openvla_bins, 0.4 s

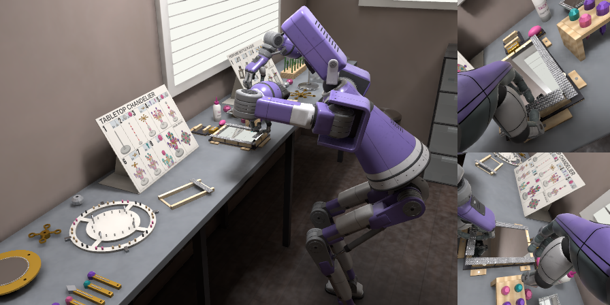R 121 -292 1976, 3 89 45, -87 25 -43, 35, tips 15 22 125, 23 71 125, 6 72 126, -10 40 66. L 138 -80 1918, 11 90 43, 88 11 -45, 6, tips 17 -31 106, 18 -60 108, 7 -44 67, -10 -41 60. Base. Camera 827, -3 -89 -45

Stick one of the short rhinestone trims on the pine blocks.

128 128 128 128 128 128 92 128 128 128 128 128 128 128 128 128 128 128 128 128 137 132 128 133 105 9 128 128 128 128 128 128 128 128 128 128 128 128 128 128 128
